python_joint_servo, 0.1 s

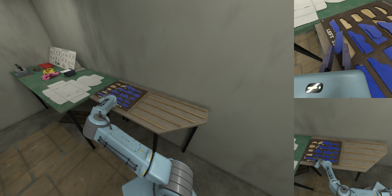R joints -41 73 -61 75 -16 -35 -102, 853 162 62, 94 12 -32, 17 -97 15, 23. Torso joints 419. Head -26 38. Camera 17 147 619, 71 -35 -62, -44 -90 0
arm.servo_j([-0.720, 1.282, -1.068, 1.308, -0.281, -0.603, -1.775])
arm.gripper.move(0.023)
torso.move(0.419)
head.move(-0.455, 0.663)

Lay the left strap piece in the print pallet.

arm.servo_j([-0.713, 1.294, -1.065, 1.253, -0.313, -0.527, -1.763])
arm.gripper.move(0.017)
